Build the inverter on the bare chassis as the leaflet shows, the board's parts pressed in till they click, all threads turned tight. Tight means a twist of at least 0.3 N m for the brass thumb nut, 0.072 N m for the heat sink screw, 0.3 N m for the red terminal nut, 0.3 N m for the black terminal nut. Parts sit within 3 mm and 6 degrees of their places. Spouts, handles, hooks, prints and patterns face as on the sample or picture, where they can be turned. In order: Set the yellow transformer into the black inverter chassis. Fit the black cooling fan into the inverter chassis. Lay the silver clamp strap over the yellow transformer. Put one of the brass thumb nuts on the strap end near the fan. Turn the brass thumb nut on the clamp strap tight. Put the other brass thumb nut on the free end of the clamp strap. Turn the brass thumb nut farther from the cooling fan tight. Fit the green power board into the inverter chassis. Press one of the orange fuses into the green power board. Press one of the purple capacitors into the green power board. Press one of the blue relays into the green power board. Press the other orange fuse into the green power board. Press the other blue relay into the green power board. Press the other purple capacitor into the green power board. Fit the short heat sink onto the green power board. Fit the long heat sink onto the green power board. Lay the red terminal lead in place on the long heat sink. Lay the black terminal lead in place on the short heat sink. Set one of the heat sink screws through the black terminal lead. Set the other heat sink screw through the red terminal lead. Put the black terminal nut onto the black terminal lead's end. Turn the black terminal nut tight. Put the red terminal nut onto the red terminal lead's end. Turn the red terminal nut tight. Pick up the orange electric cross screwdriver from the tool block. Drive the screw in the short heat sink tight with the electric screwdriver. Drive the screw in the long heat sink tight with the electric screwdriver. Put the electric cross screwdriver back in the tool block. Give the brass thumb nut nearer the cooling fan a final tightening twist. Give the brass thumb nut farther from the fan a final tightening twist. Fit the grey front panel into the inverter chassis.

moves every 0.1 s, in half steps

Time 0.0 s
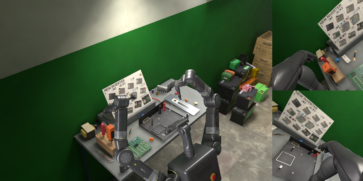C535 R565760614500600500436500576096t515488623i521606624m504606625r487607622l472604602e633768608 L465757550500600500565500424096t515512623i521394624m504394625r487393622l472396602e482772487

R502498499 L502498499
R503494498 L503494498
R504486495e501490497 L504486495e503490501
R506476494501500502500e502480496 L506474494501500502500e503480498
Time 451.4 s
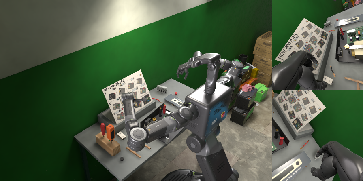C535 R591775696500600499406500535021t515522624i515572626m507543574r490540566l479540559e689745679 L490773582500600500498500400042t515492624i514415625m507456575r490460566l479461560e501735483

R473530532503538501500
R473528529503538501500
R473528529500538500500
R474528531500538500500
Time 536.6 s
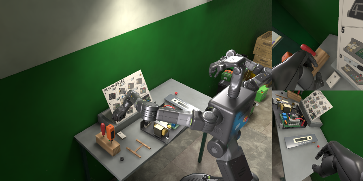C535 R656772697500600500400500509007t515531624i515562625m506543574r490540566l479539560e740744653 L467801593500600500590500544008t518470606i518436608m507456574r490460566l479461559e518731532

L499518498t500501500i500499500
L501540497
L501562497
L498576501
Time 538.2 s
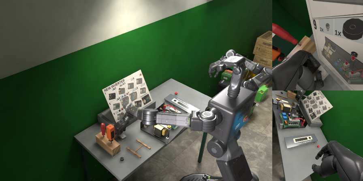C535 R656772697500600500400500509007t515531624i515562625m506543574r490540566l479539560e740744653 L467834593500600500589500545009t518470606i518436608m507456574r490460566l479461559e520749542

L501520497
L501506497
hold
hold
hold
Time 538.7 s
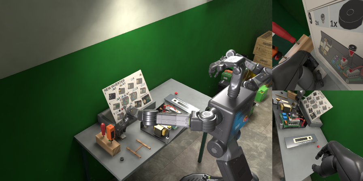C535 R656772697500600500400500509007t515531624i515562625m506543574r490540566l479539560e740744653 L467837593500600500589500545009t518470606i518436608m507456574r490460566l479461559e521751542

L501502497
L501506497
L501508497
L499508498
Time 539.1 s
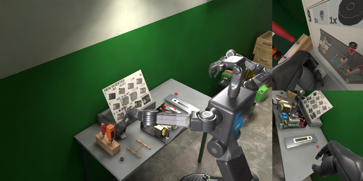C535 R656772697500600500400500509007t515531624i515562625m506543574r490540566l479539560e739744653 L467838593500600500589500545009t518470606i518436607m507456574r490460566l479461559e521751543

L501498497
Li499500501
hold
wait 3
Lt500495500i501505500
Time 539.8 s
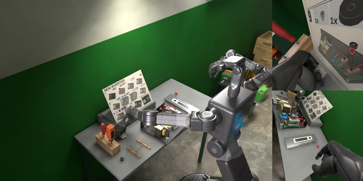C535 R656772697500600500400500509007t515531624i515562625m506543574r490540566l479539560e740744653 L467838593500600500589500545009t518470606i518436608m507456574r490460566l479461559e521751542

hold
hold
Li500505500
hold
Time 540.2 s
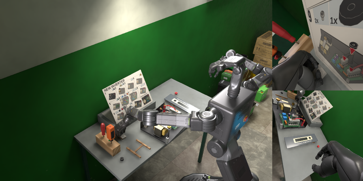C535 R656772697500600500400500509007t515531624i515562625m506543574r490540566l479539560e740744653 L467838593500600500589500545002t518466606i519441607m507456574r490460566l479461559e521751542

Lt499504500i500504500
L499500498t500504500i501504500
Lt500503500i501504500
Lt500499500i500499500
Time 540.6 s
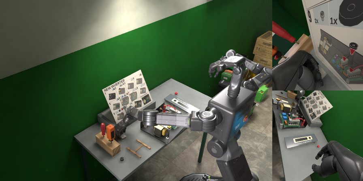C535 R656772697500600500400500509007t515531624i515562625m506543574r490540566l479539560e739744653 L467838593500600500589500545002t518469606i519447607m507456574r490460566l479461559e521751542

Lt500496499i500501499m500500498r500500498l500499499
Lt500495499i500502499m500500497r500500497l501500497
Lm500500497l501500497
Lt500497499i500503499m500500497r500500497l501499497
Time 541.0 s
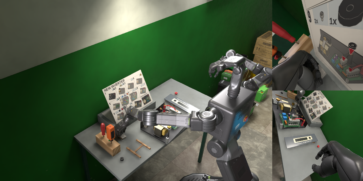C535 R656772697500600500400500509007t515531624i515562625m506543574r490540566l479539560e740744653 L467838593500600500589500545000t518466606i519446607m507456571r490460563l479461557e521751542

L501502497t500497499i500504498m500500497r500500497l500500498
Li501504498m500500497l500500498
Lm500500497r500500497l500500498
hold
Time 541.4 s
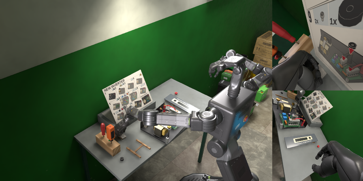C535 R656772697500600500400500509007t515531624i515562625m506543574r490540566l479539560e740744653 L467837593500600500589500545000t518465606i519446608m507456568r490460560l479461554e521751542

Lm500500497r500499498l500499499
hold
hold
R485506503500490500500 L499494498m500499499r499499499l500499499
R469514508500480500500 L499480498
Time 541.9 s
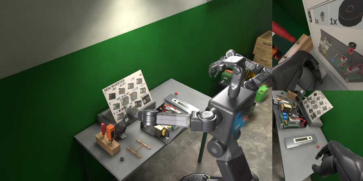C535 R655773697500600500400500506007t515531624i515562625m506543574r490540566l479539560e739743654 L467837593500600500589500545000t518465606i519446608m507456565r490459558l478460553e521751542

R456520514500472500500 L496458498
R450524515500466500500 L499438498
R449528514500462500500 L503414498
R449528514501462502500 L513400501e493438474
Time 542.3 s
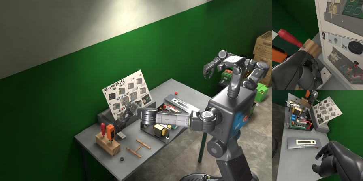C535 R645778701500600499402500482007t515531624i515562625m506543574r490540566l479539560e729736663 L467824593500600500589500545000t518465606i519447608m507455564r490458558l478459552e519744538

R449526514501462502500 L542414514500502500500
R450526515502462499500 L574438526
R450526515502462499500 L593468533500502500500
R449526516500462500500 L603488538500504500500e505486523
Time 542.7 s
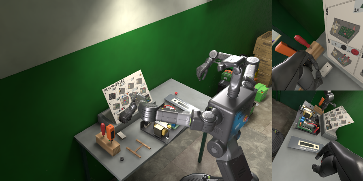C535 R634785705501600500411501454007t515531624i515562625m506543574r490540566l479539560e714731672 L481811599499600500590500544000t518465606i519447608m507455564r490458558l478459552e519735536

R450526515501462502500 L606498539e505490534
R449526514501462502500e411494528 L607498541499502498500e508494542
R450526515500462500500 L606496539501502497500e512500545
R450524515502462499500 L606496539501504497500e514500548
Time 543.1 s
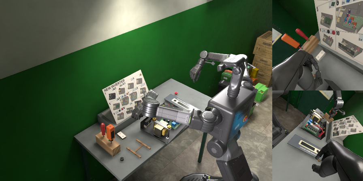C535 R623791709500600499427500431007t515531624i515562625m506543574r490540566l479539560e695730679 L504810608500600500591500542000t518465606i519447608m507455564r490458558l478459552e521734545

R451526512502464499500 L605498537
R453522511501468502500 L606496539500502500500
R463520509500474500500 L606498539500502500500
R475512506500482500500 L603498538500504500500e534506568
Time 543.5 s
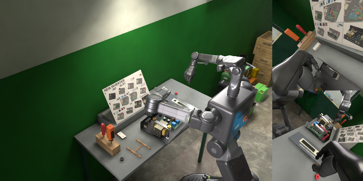C535 R613797712500600499446500416007t515531624i515562625m506543574r490540566l479539560e675735681 L527810617500600500592500540000t518465606i519447608m507455564r490458558l478459552e526735557

R487504501 L605496537e540504570
L606494536499502498500e542510566
R500494496503500501500 L606494539501504497500e548512567
L606498539e557512570
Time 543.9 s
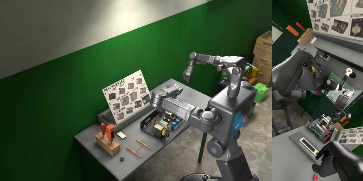C535 R612797713500600500449500414007t515531624i515562625m506543574r490540566l479539560e671736680 L549809625500600500593500538000t518465606i519447608m507455564r490458558l478459552e535736571

R501498497 L606498539500502500500e563512569
L604496540500504500500e563528562
L596506536e561558551
L586512530502502499500e556562540
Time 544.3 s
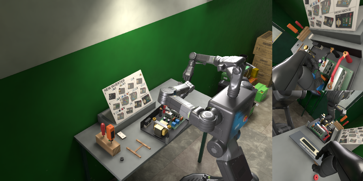C535 R612798713500600500449500414007t515531624i515562625m506543574r490540566l479539560e671735680 L572810634500600499593500536000t518465606i519447608m507455564r490458558l478459552e548743584

L552526519e541556523
L519536504e520550506
L503524498e510532501
hold
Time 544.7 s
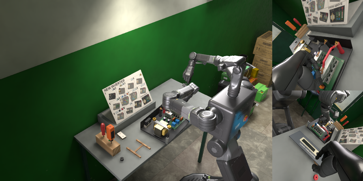C535 R612797713500600500449500414007t515531624i515562625m506543574r490540566l479539560e671735680 L579816637500600500593500536000t518465606i519447608m507455564r490458558l478459552e554753587

L498498497t500498499i500505497r500499499
hold
hold
L501498497
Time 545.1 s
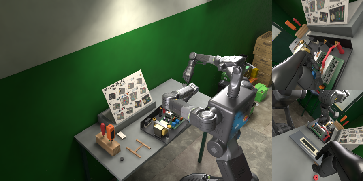C535 R612798713500600500449500414007t515531624i515562625m506543574r490540566l479539560e671735680 L579816637500600500593500535000t518466607i519447607m507455564r490457557l478459552e554753587

hold
L501498497501500497500
hold
L500498496501500497500
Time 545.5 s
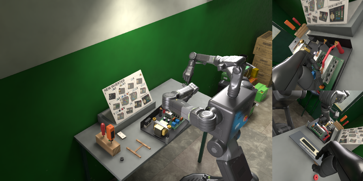C535 R612798713500600500449500414007t515531624i515562625m506543574r490540566l479539560e671735680 L579816637501600500593499535000t518466607i519447607m507455564r490457557l478459552e553753587

L500500496502500496500
L501500497502500496500
L501498497501500497500
L501498497500500496500
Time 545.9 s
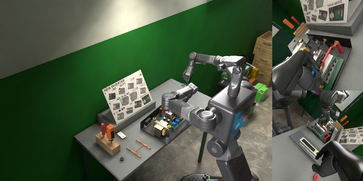C535 R612798713500600500449500414007t515531624i515562625m506543574r490540566l479539560e671735680 L579816637503600501593496535000t518466607i519447607m507455564r490457557l478459552e553754586

L499498498501500494500
hold
L500498496501500497500
L502498496502500496500
